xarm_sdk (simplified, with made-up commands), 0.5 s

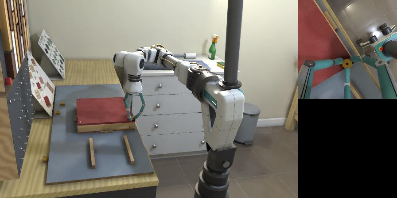R 354 -287 78, 0 0 -100, -46 89 0, 19, tips 0 -18 199, 17 3 199, -11 6 198. Base. Camera 625 943 784, -25 -87 -43, -97 24 7
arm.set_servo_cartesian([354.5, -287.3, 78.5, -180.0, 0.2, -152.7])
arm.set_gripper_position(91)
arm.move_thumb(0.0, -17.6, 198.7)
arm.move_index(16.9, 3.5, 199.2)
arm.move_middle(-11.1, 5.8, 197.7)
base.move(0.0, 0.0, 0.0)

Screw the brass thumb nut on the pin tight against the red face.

arm.set_servo_cartesian([354.3, -286.8, 78.4, -180.0, 0.0, -186.5])
arm.set_gripper_position(17)
arm.move_thumb(0.0, 1.6, 191.6)
arm.move_index(-14.2, -0.3, 188.4)
arm.move_middle(5.9, -11.0, 188.9)
base.move(-0.1, 0.1, 0.0)
